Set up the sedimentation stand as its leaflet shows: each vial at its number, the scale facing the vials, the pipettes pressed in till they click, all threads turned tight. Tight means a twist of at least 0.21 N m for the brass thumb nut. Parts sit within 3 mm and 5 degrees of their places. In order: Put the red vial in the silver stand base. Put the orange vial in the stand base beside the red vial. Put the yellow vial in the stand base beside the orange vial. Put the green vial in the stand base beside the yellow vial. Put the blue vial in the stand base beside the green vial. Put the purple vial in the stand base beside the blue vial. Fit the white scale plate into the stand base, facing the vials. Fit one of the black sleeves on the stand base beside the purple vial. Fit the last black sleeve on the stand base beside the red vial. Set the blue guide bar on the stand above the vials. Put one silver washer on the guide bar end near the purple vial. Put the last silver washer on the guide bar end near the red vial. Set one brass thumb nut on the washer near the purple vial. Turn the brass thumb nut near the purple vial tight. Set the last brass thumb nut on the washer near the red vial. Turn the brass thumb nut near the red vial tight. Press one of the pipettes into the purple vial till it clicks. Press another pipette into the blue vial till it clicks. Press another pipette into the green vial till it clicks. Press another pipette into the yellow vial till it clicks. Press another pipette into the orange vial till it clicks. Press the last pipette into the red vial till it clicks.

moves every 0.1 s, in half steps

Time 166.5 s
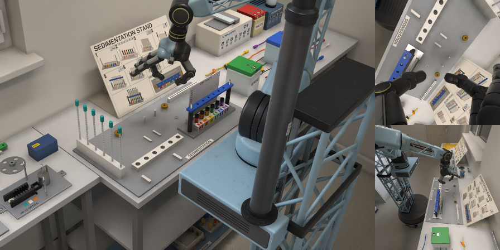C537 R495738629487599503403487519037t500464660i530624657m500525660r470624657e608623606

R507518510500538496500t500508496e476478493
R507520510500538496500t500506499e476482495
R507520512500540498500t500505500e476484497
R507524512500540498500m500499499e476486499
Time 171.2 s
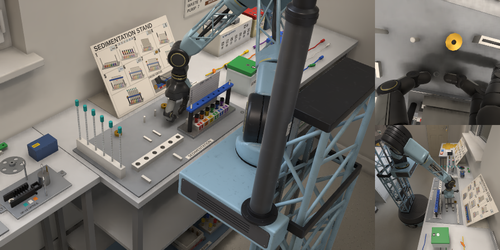C537 R505789645500600500551500586026t500474657i530625657m500523660r470625657e576632621

R500500500
hold
R500502500
R500504500e504506502
R500506500e504506502
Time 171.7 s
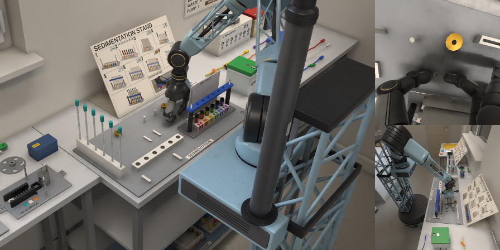C537 R505790645500600500552500586026t500474657i530625657m500523660r470625657e576632621

Re502504502
R500504500
R500504500
R500506498
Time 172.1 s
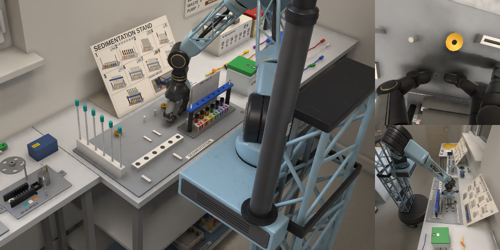C537 R506790645500600500552500586026t500474657i530625657m500523659r470625657e576633621

R500500500
Rt500500501
R500500500m500500501
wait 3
Rt500502500m500499500
Rt500505500m500495500
hold
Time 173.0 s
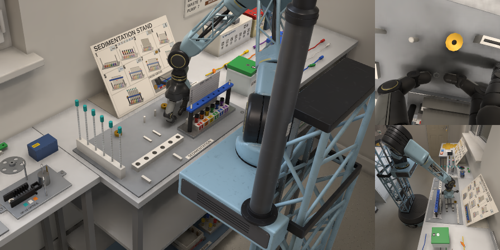C537 R505790645500600500551500586023t500476658i530625657m500522660r470625657e576633621

Rt500504500m500495500
Rt500503500m500495500
Rt500503500m500495500
Rt500503500m500495500
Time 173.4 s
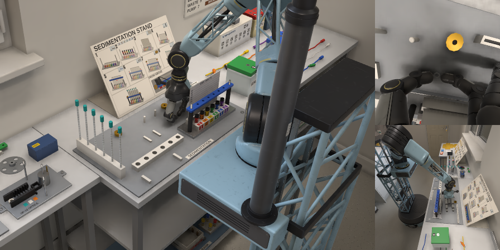C537 R505790645500600500551500586013t500479658i530625657m500516660r470625657e576633621

Rt500504500m500495500
Rt500504500m500495500
Rt500504500m500495500
Rt500501499i500499501m500498499r500499501
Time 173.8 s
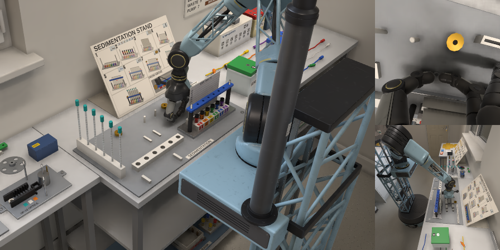C537 R505790645500600500551500586007t500482659i530625657m500512661r470625657e576633621

Rt500503498i500494505m500495497r500494505
Ri500493506r500493506
Rt500504498i500492506m500494497r500492506
Ri500492506r500492506
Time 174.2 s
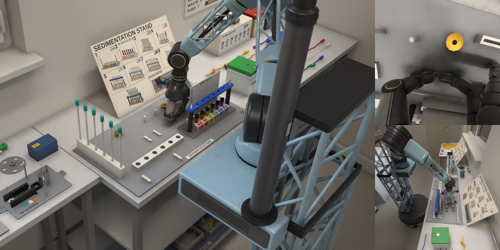C537 R506790646500600500552499586007t500482658i530619662m500512660r470619662e576633621

hold
Ri500492506r500492506
hold
R498502496i500492506r500492506
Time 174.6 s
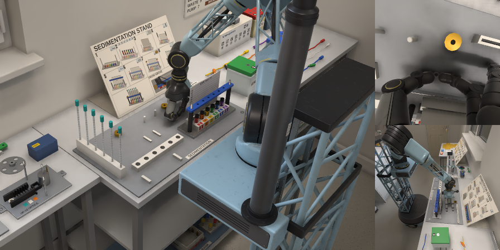C537 R506790646501600501551498586007t500482658i530616664m500512660r470616664e575632621

hold
hold
Ri500492505r500492505
hold
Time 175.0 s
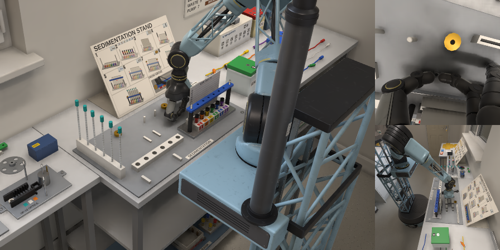C537 R506790646501600502551498586007t500482658i530614665m500512660r470614665e575631621

hold
Ri500492505r500492505
R498500496
R498490494
